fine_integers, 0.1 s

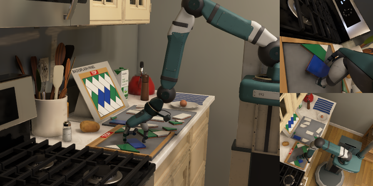R 153 -503 35, -23 -13 -96, 50 -87 0, 40, tips 15 9 124, 15 84 126, 7 44 74. Base. Camera 1555 17 540, -92 -33 -20, -34 94 3
15267,-50273,3478,29417,7853,-3982,3980,1518,915,12448,1546,8424,12573,652,4366,7367,0,0,0

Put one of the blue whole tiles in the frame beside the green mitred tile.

13485,-50150,5359,30285,6897,-3504,4011,1512,927,12449,1552,8404,12572,654,4363,7356,-2,0,-1
